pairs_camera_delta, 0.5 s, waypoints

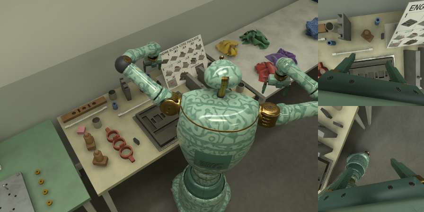R 684 -81 1504, 5 66 75, 98 11 -16, 110. L -46 -247 1688, -5 46 89, 97 -19 16, 88. Base. Camera 2221, -4 -65 -76

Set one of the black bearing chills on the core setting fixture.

R: position x=+0 y=+0 z=+0 | L: position x=-62 y=+18 z=+168 rotation rx=+5.7 ry=-4.8 rz=-5.7 | base forward=+0 left=+0 turn_left=+0.0
